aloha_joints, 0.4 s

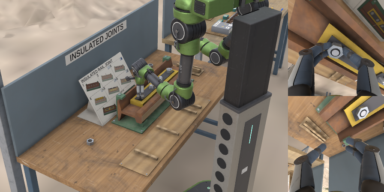R joints 0 20 94 -40 -101 -86, 633 -289 251, 31 0 -95, 17 98 5, 49, tips 0 -34 146, 12 33 147, -12 32 146. L joints -2 -3 104 24 -69 142, 498 167 132, 0 0 -100, 79 -61 0, 26, tips 0 22 144, 12 -19 145, -12 -22 146. Torso joints 768. Base. Camera -1096 1421 1415, 66 -53 -54, -63 -78 0
[-0.028, -0.058, 1.822, 0.421, -1.201, 2.474, 0.21, 0.000, 0.022, 0.144, 0.012, -0.019, 0.145, -0.012, -0.022, 0.146, -0.005, 0.348, 1.639, -0.704, -1.763, -1.494, 0.39, 0.000, -0.034, 0.146, 0.012, 0.033, 0.147, -0.012, 0.032, 0.146, 0.768, 0.000, 0.000, 0.000]

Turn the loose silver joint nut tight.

[0.018, -0.011, 1.775, 0.604, -1.404, 2.091, 0.09, 0.000, -0.017, 0.120, 0.012, 0.012, 0.131, -0.012, 0.011, 0.130, -0.006, 0.347, 1.641, -0.705, -1.763, -1.494, 0.39, 0.000, -0.034, 0.146, 0.012, 0.032, 0.147, -0.012, 0.033, 0.146, 0.768, 0.000, 0.000, 0.000]
